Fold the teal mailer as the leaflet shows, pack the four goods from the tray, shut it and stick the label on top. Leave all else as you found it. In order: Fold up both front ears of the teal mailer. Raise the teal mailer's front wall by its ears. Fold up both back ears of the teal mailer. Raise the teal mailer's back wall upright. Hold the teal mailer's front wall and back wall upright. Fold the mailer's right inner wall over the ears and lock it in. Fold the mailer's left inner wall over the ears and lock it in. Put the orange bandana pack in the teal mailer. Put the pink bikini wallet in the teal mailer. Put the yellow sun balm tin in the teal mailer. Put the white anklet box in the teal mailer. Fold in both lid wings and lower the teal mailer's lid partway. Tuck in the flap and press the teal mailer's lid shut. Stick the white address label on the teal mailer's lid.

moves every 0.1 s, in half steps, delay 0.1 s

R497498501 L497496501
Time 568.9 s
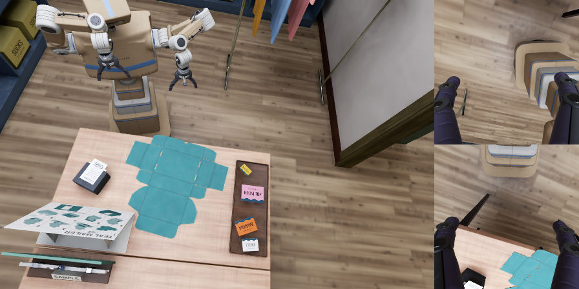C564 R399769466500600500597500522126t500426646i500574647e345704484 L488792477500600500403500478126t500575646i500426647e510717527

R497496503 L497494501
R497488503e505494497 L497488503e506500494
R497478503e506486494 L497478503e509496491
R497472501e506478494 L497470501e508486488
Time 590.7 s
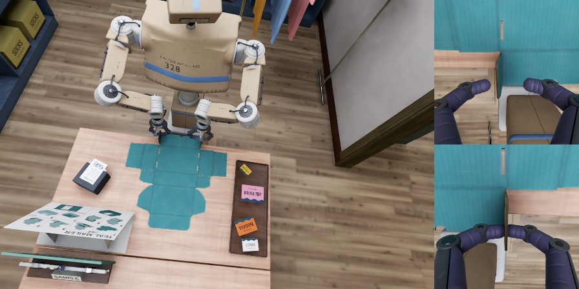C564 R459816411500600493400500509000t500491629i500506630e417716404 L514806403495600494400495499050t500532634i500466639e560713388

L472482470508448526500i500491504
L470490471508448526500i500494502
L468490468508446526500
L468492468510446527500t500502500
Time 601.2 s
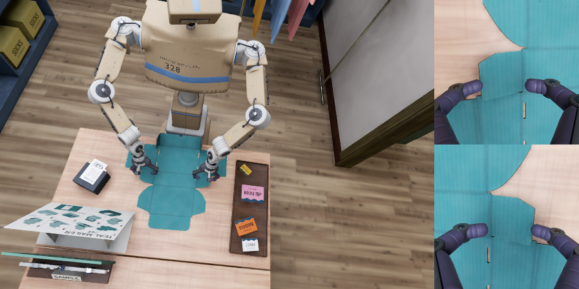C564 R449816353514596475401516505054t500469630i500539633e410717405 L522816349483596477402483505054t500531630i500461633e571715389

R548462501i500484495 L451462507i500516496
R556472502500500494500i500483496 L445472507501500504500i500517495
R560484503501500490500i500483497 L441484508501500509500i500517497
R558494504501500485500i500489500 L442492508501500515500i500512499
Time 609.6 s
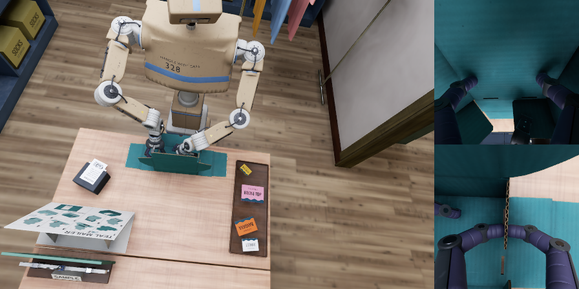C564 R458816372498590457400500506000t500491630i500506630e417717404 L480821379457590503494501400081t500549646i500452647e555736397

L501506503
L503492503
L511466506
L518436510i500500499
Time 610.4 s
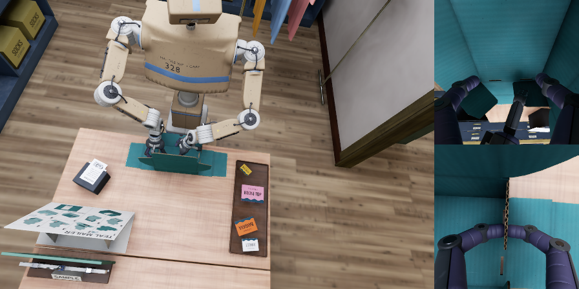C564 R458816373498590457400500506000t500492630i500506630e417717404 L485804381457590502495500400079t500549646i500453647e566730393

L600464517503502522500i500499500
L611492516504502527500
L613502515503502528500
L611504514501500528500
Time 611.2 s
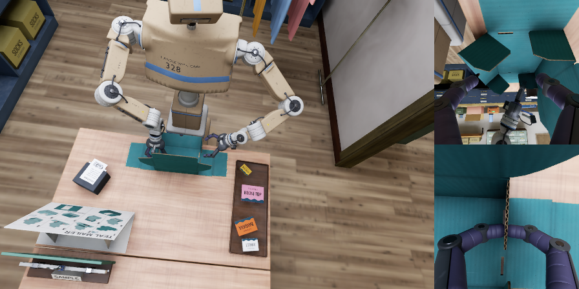C564 R458816373498590457400500506000t500492630i500506630e417717404 L525796387431572504494500400080t500549646i500452647e616728415

hold
hold
L499498502
hold
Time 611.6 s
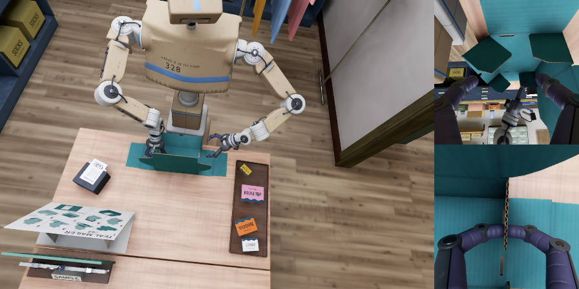C564 R458816373498590458400500506000t500492630i500506630e417717404 L527796387429571504494500400080t500549646i500452647e617727416

hold
L497500503
hold
L497498501
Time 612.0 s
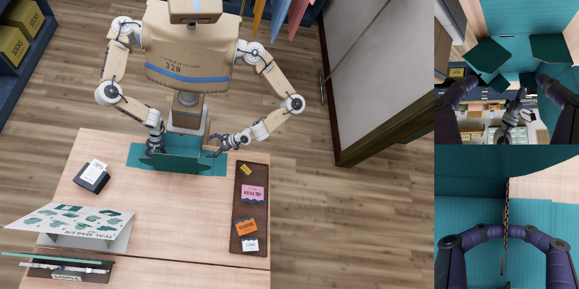C564 R458816373498590457400500506000t500492630i500506630e417717404 L527797387429571504494500400080t500549646i500452647e617727416

hold
hold
Lt500503500i500497500
Lt500514500i500483499
Lt500536493i500463493
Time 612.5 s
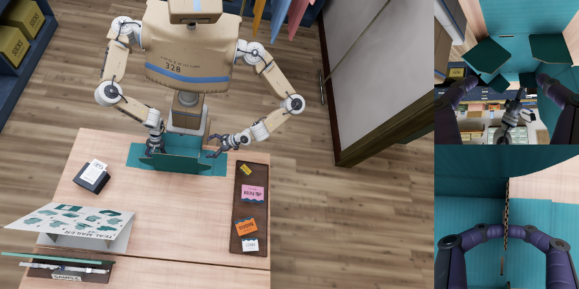C564 R458816373498590457400500506000t500492630i500506630e417717404 L527797387429571504494500400083t500550646i500451647e617728416

Lt500543485i500457487
Lt500536482i500462483
hold
Li500489492
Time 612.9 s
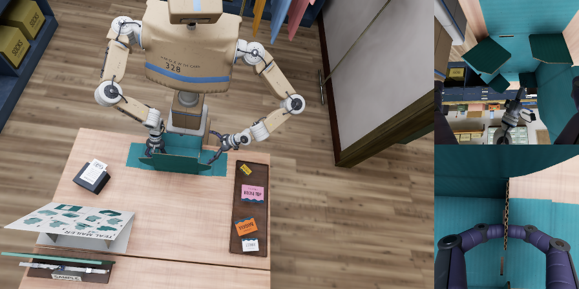C564 R458816373498590457400500506000t500492630i500506630e417717404 L527797387429571504494500400126t500594633i500404634e617728416

Lt500505495
Lt500502497
L497502501t500501499
L496522499499500504500
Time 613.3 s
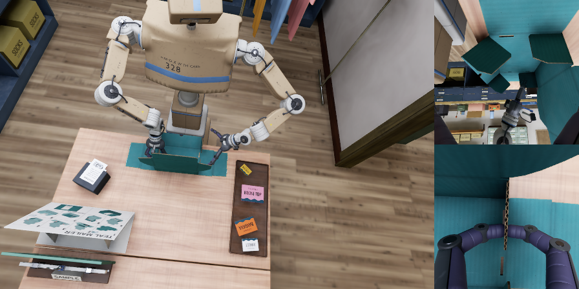C564 R458816373498590457400500506000t500492630i500506630e417717404 L527797387429571504494500400126t500602627i500397629e617728416

L495544496496500505500
R499504504 L491560491496500507500
L487566487494498506500
R497504501 L480564483492498504500
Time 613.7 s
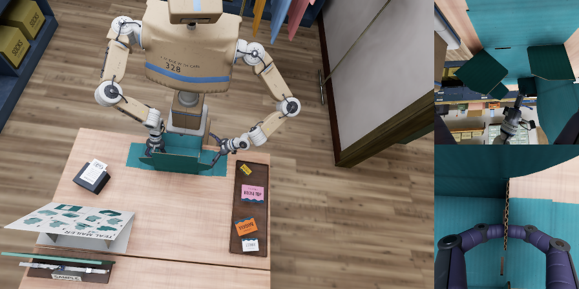C564 R458816373498590457400500506000t500492630i500506630e417717404 L525808385426568503494498400126t500602626i500397628e614733416

L475558479493500502500
R497504501 L473548480494500500500
L476536484494498500500
L486518491
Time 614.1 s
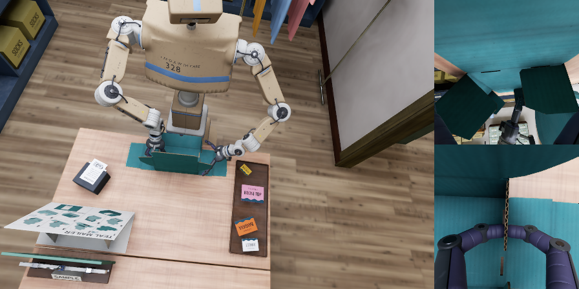C564 R458816373498590457400500506000t500492630i500506630e417717404 L520820380425566500494493400126t500602626i500397628e605740414

L496504499496500499500
L499498502
hold
hold
hold
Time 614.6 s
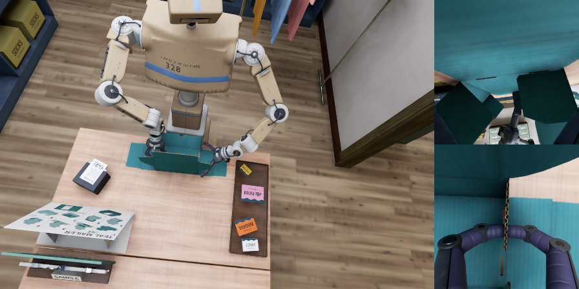C564 R458816373498590457400500506000t500492630i500506630e417717404 L519822379425566499494491401126t500602626i500397628e603742414

hold
L497496501
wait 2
L497496503
L486498504
L473500504
L468502502
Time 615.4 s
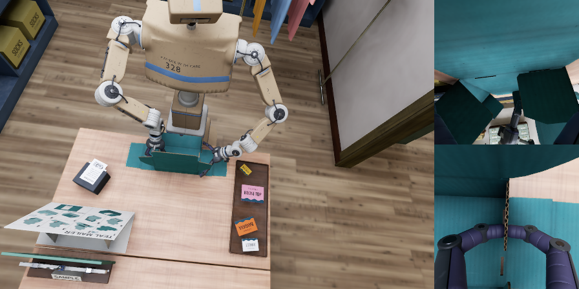C564 R458816373498590457400500506000t500492630i500506630e417717404 L517822379425566499494491401126t500602626i500397628e602742414

L468500502
L480498502
hold
Li500502501
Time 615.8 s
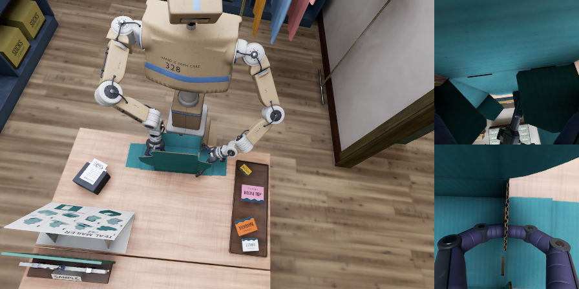C564 R458816373498590457400500506000t500492630i500506630e417717404 L513822379425566499494491401126t500602626i500396627e599744413

hold
Lt500494505i500509505
L498496499503498499500t500488510i500514509
L499494497504498499500t500492507i500506505
L501494498504498499500t500500499
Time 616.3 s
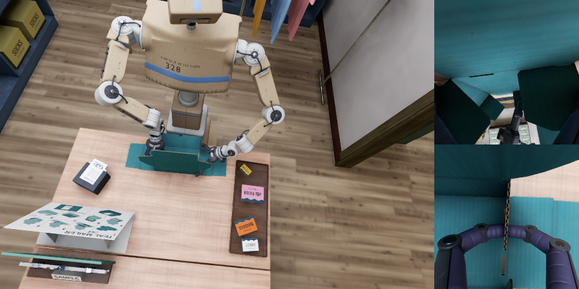C564 R458817373498590457400500506000t500492630i500506630e417717404 L513822379425567499494492401126t500598630i500404633e599744412

L501494498506500500500t500498500i500510507
L501494496506500500500t500494502i500519510
L501494496504500499500t500492505i500518510
L501494498506500500500t500490506i500518508
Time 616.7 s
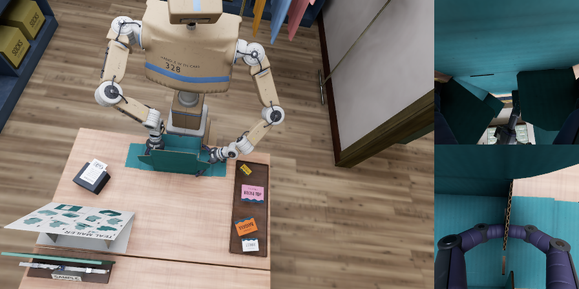C564 R458817373498590457400500506000t500492630i500507630e417717404 L514822378425567501494495400126t500595632i500408636e598743411

L501496498507498498500t500485509i500521508
L501498498507498498500t500485509
L501498498509498499500
hold
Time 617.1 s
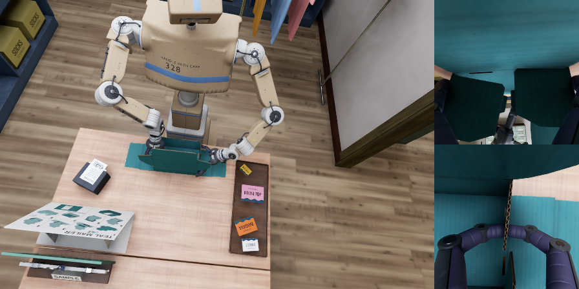C564 R458817373498590457400500506000t500491630i500507630e417718404 L514821377426567504494499400126t500589636i500417640e597742410

Lt500488506i500515506
R499500504
hold
hold
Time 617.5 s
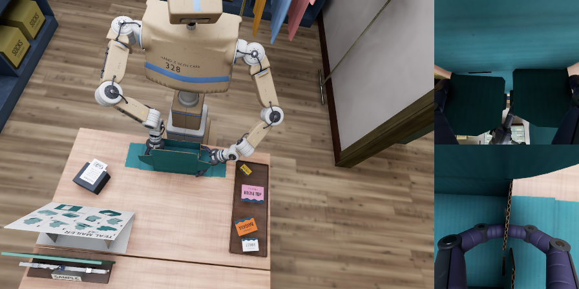C564 R458817373498590457400500506000t500492630i500507630e417717404 L514821377426567505495501400126t500588637i500417640e596742409

R499498502
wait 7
Ri500491495
R499500504t500502498i500496498 L500502506504502501500
Rt500499500i500501500
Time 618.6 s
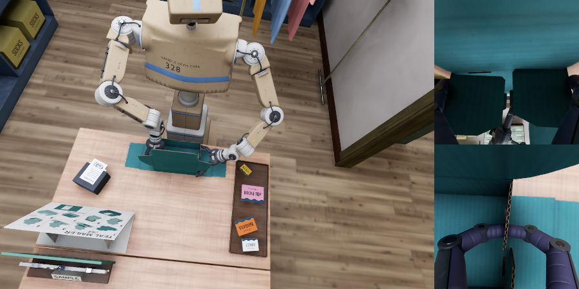C564 R458817373498591458400500506000t500492630i500507630e417717404 L514821377426567505495501400126t500588637i500417640e596742409

R499496504t500497500i500503500
R499476508t500495500i500505500 L498502506503500499500
R496456513t500486500i500515500 L498502506503500497500
R482448515508500496500t500480500i500522500 Lt500488506i500516507
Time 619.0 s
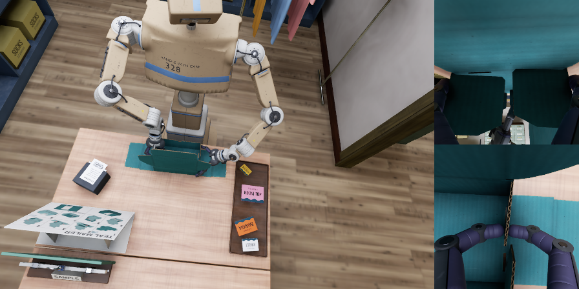C564 R458814374498591458400500505007t500487630i500510630e417716404 L514821377425566505495501400126t500588637i500417640e596742410

R467452516520500492500t500484500i500518500
R451468515527498490500 L500504506
R441484514532498487500
R435492512532498485500 L501504504
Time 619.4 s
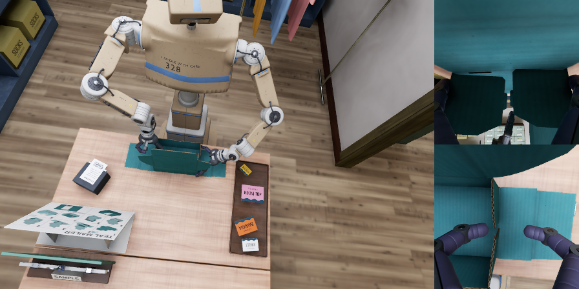C564 R450806377504596471400505505044t500469630i500530630e406708405 L514821377426567505495501400126t500588637i500418641e596742409

R429498512533498484500 L501504504t500487507i500517507
R414516511528498486500
R404534510520498490500 L500504506
R417538508 Lt500486507i500519507
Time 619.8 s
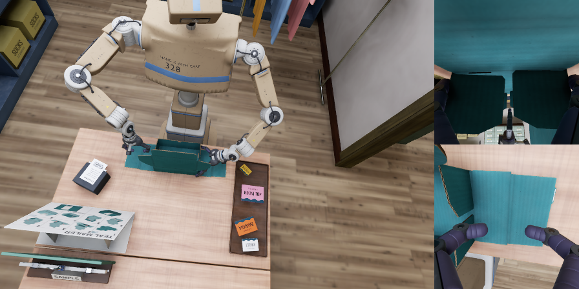C564 R434808380514599493401515506045t500469630i500530630e390706411 L514822377426567505495501400126t500587638i500417641e596742409

R441532508 L500504506
R467518504
hold
hold
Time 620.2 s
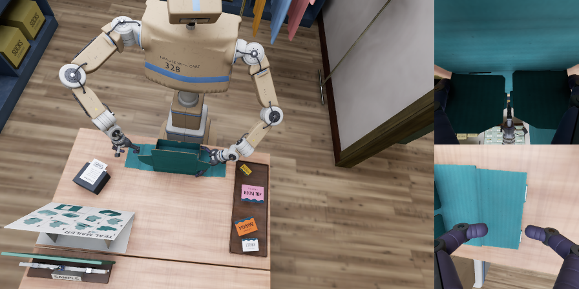C564 R423814381516599495401516506045t500469630i500531630e383710416 L514822377426567504495501400126t500587638i500418641e596742410

R501498503 L500504506
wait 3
R501498503
hold
hold
R499498502
hold
R499508502
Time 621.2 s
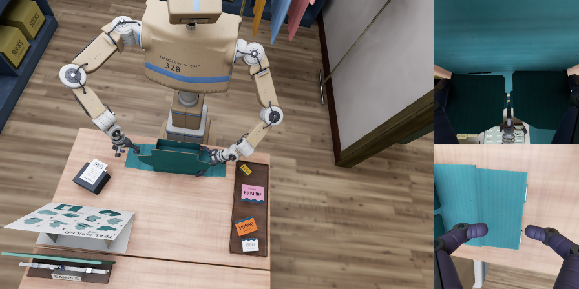C564 R423814381515599495401516506045t500469630i500531630e383710416 L514822377426567505495501400126t500587638i500418641e596742409

R500528500
R500538500
R499538502502500501500
R501532503
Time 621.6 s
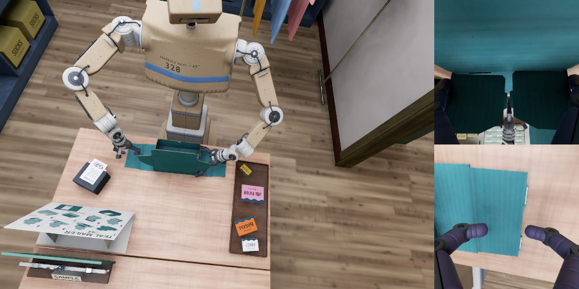C564 R423820381515599495401516506045t500469630i500531630e385714415 L514822377426567505495501400126t500587638i500418641e596742409

R499522502
R499512502498500499500
L500504506
hold
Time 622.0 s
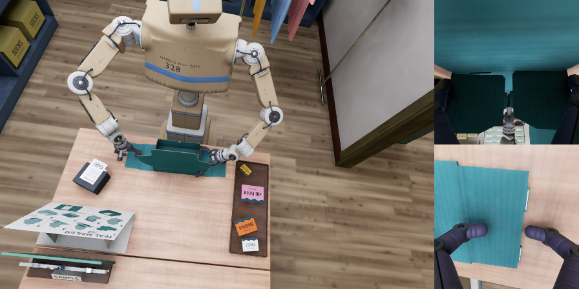C564 R423825381515599496401515506045t500469630i500530630e387717415 L514822377426567505495501400126t500587638i500418641e596742409

R501500503i500501501
hold
R503500503i500501502
R510500501
R516500501
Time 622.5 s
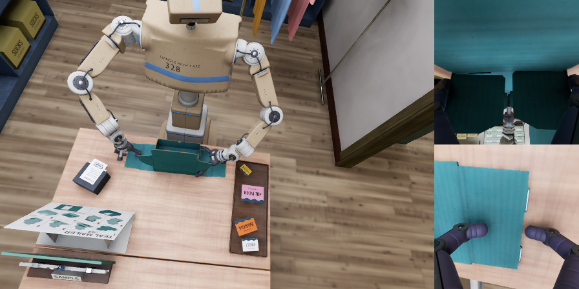C564 R423825381515599496401515506045t500469630i500531630e388718415 L514822377426567505495501400126t500587638i500418641e596742409

R516500503
R511498504501500492500i500500503
R508492503499500477500
R503486503497500465500i500497502
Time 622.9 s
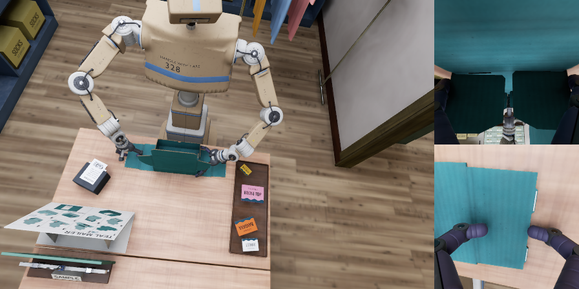C564 R425825380518598496402519506049t500469630i500534631e388718414 L514822377426567505495501400126t500587638i500418641e596742409

R501482504496500461500i500495501
R499478504496500463500i500494500
R499474502496502463500i500492500
R504468501496502469500i500491499
